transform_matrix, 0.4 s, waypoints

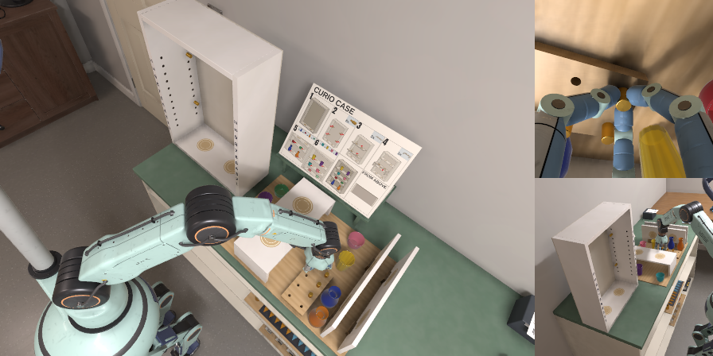R 487 -378 44, 11 -2 -99, 98 -18 11, 8, tips 0 -12 146, 10 6 146, -10 6 146. Base. Camera 57 -450 1071, 46 34 -82, 67 -74 7
matrix: 0.179 0.978 0.106 0.487 0.984 -0.178 -0.020 -0.378 -0.001 0.108 -0.994 0.044; gripper: 0.008; thumb: 0.000 -0.012 0.146; index: 0.010 0.006 0.146; middle: -0.010 0.006 0.146
base: 0.000 0.000 0.000

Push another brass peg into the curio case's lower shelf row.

matrix: 0.179 0.978 0.106 0.487 0.984 -0.178 -0.020 -0.378 -0.001 0.108 -0.994 0.047; gripper: 0.023; thumb: 0.000 0.012 0.130; index: -0.020 -0.011 0.121; middle: 0.020 -0.011 0.121
